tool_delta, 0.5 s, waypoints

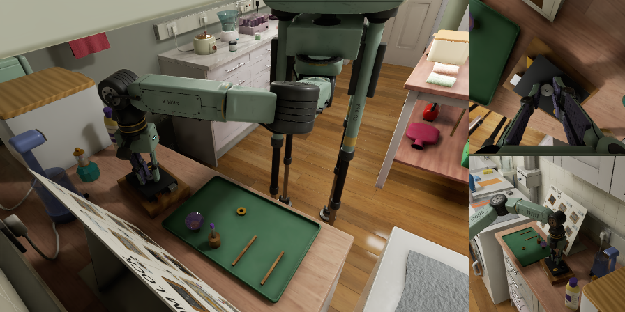R -255 475 548, 0 100 0, -99 0 12, 22. Base. Camera 549, -3 61 79, 100 6 0

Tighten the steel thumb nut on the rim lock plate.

R499500500500501635492 B500500500
